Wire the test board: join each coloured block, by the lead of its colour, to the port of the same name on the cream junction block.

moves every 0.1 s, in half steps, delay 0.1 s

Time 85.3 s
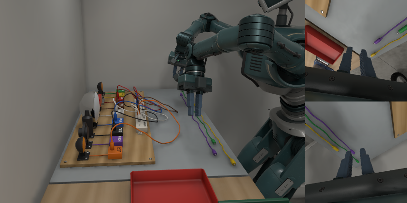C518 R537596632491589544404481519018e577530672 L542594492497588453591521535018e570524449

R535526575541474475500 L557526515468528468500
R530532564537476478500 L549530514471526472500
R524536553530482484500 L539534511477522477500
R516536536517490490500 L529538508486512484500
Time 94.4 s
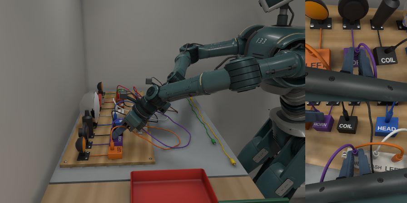C518 R493617531435570471459500591011e548563618 L470615499430570513518500598011e564550450

R500498500500500498500 L500498500500500498500
hold
R500496500
hold
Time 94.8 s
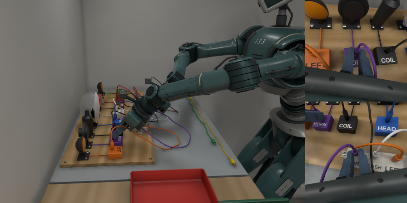C518 R493617531436571471459500591011e548562618 L470615499431571513518500598011e564550449

hold
hold
L500496500
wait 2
R500496500500500502510 L500496500500500502510
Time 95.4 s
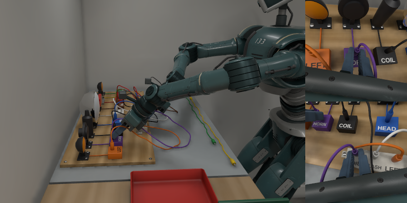C518 R493617531436571471459500591011e548562618 L470615499431571513518500598011e564550449

hold
hold
hold
R505494505 L506494501
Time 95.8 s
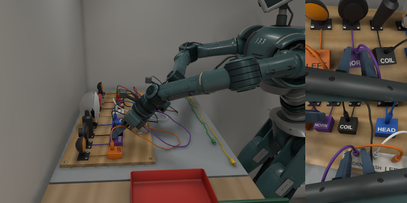C518 R493616531435570471459500591021e548561618 L470614499430570513518500598021e564549449

R513474512 L514474500
R523456527502498498500 L528454499498502498500
R534446549507494495500 L546442502493506493500
R541442574515490490500 L562438506486512486500e527450479
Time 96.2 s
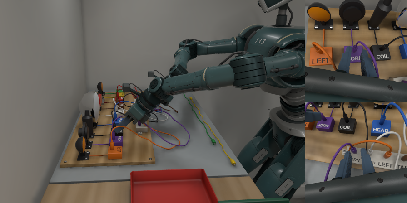C518 R497609536436572471458499591021e548558623 L475607499431571513520501598021e567547446

R547446596526484485500 L571446511477520477500e519444490
R551456611535478480500 L575458511469526472500e512450499
R552466617539476477500 L577468513467526470500e505456507
R552474621539474475500 L579474516467526470500e498460514
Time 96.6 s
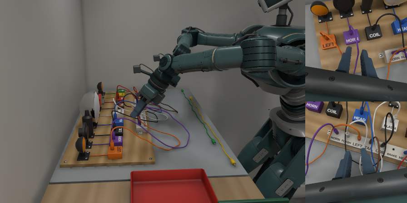C518 R507598558449583480445486583021e552545640 L491596501446584508536514592021e571536444

R549480623537476476500 L579480516467526470500e496462518
R549486625537478476500 L580486518467526470500
R549490627537478478500 L582490518467526470500
R549494629535476478500e551482563 L584492520467528470500
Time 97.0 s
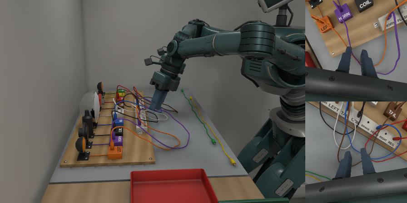C518 R518593585466594497428476566021e561537655 L509591505466594495557525578021e571528447

R549498629535478478500e553486559 L586496523467528470500
R549500629535478478500e554494555 L584502520467526470500
R547504629535478478500e556500553 L582506520467526470500
R547506631537478478500 L580508520469526470497
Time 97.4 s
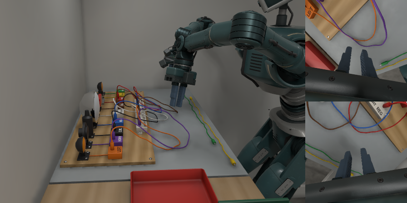C518 R529593613479596517415474545021e573534669 L527591509484596476577527557021e567522455

R547510631537476476500 L576512519469524472500
R547514631539476475497 L572516519467526472500
R545518630541476475500 L566518518469526470500
R541522624541474475500 L562520518469526470500e467504575
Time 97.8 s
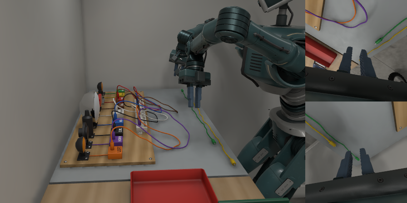C518 R539595641490591541405480522018e586537680 L544594513497589454592520534018e560519468

R538526615543472475500 L557524515469526472500e468510581
R536530603541474477500 L551528512471524474500
R530534586535478480500 L545534512475520477500
R523536563524484485500 L533536510482514484500
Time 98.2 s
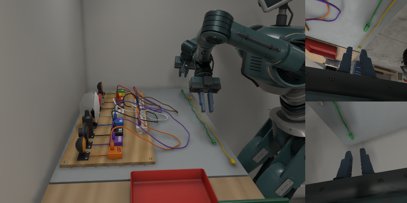C518 R547601665495576564400494499018e597542686 L556600516504576435599506512018e553522485

R514534538513492492500e513508506 L519534506491506491500
R506524519 L510524503497502496500
R499510506
L500502500
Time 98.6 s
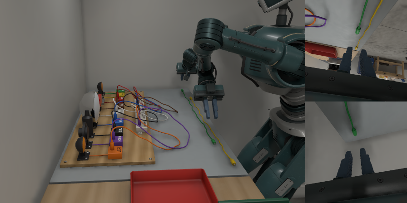C518 R550607673495571571400500493018e601545687 L560606517505570429600500507018e549528493

hold
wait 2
R498516514 L500514486
R497532528 L501532472500502500500
R498544532 L502544466
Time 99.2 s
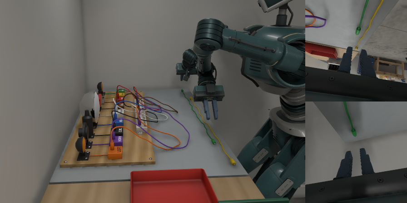C518 R550609674495571570400500493018e601545688 L560607516505571429600500507018e549529493

R498550532 L502552468
R497552526 L501552474
R498548520 L500548482
R499538512 L501538488
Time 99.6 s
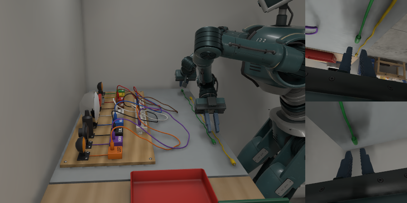C518 R549619681495571570400500493018e602548688 L560618509505570429600500506018e548535489

R499528506 L501528494
R500520500e496512500 L500520498
R500512500e500516502 L500514500e498504504
R500506500
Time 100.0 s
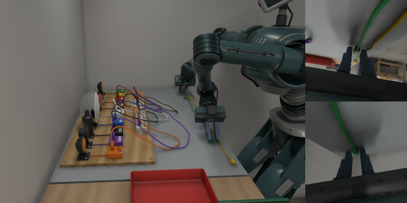C518 R549626682495571570400500493018e600550688 L560625507505570429600500506018e547540489

hold
hold
R500504500
R502504500500500500482 L500502500502500500482
hold
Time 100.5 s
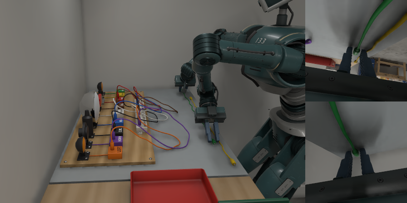C518 R549626682495570571400500493018e601551688 L560625508504570429600500506018e547539490

hold
hold
R496500500 L498498502
R494482497 L495482505
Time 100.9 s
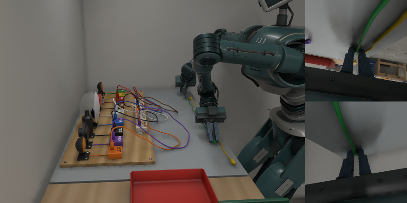C518 R550626682495570571400500493011e601551688 L561625508504570429600500506011e547539490

R493458493496500502500 L495460511502500500500
R485434488489508507500 L489440527509494505500
R472424482480516514500 L479428542517488512500
R462430483471524521500 L471430557526482519500
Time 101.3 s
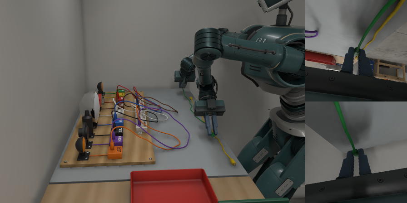C518 R547618681495573568400497495011e603550688 L559617511504573432600502508011e548533488

R454442484465528526500 L466440566533478524500
R448454484462528528500 L459452572535474526500
R444460483462528528500 L454460577537474527500
R438466482462530528500 L449464585537476529500e507480505
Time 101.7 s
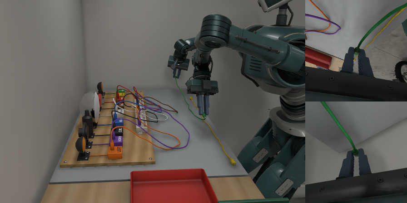C518 R537604677492587549404481518011e605547689 L552603525500587451595515526011e552524484

R434470482462530528500 L447468588537474529500e505484513
R430476481462528528500 L444474592537474527500e502488518
R426480483462528528500e483490494 L442480594537476527500
R426484483464528528500e483492494 L442484594537476529500
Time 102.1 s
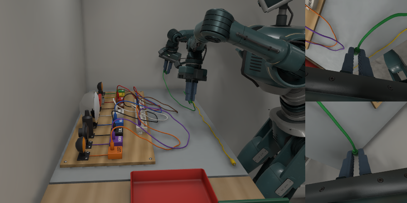C518 R523597673481595525416471547011e602545688 L540596545487596476584523550011e553520487

R426488483464530528500e483498494 L440488595539476529500
R426492483462530528500e483500494 L440492593537476529500
R425494485462528528500 L441496589537476529500
R427498485462528528500 L441500586539476529500
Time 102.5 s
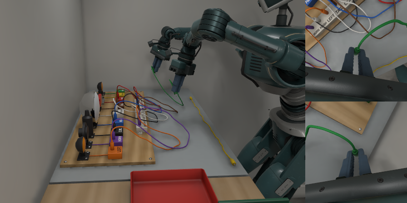C518 R506594669465594504436473572011e598544686 L527593566469595500567522571011e552521494

R429502485462528528500 L442502582539474529500
R431504486462530528500 L444506576537474529500
R435506488464530528500 L447508570535476526500
R437508488469526524500 L448512562531480524500
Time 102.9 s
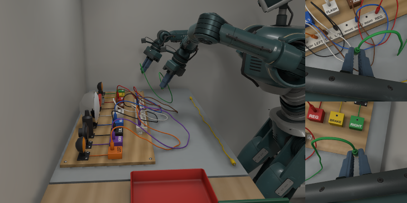C518 R490594666445583488459486590011e594546685 L514592584448584517548512587011e550525503

R439512489476520519500 L449514554526484519500
R449514490484512512500 L457516537515490512500
R463514493 L468516518505496507500
R482508498 L483510506
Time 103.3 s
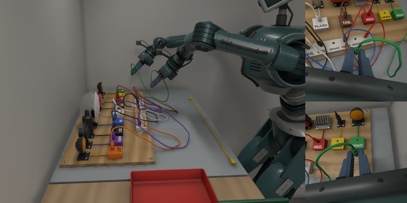C518 R476597663432571483475500597011e588550682 L503595596435572525535500593011e549532512

R496502500
hold
hold
hold
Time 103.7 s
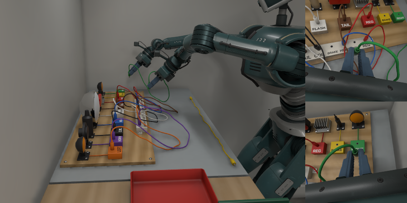C518 R474598663432571483475500597011e586550681 L501596596434571525535500594011e549534513

hold
R500500500
L498502500
hold
hold
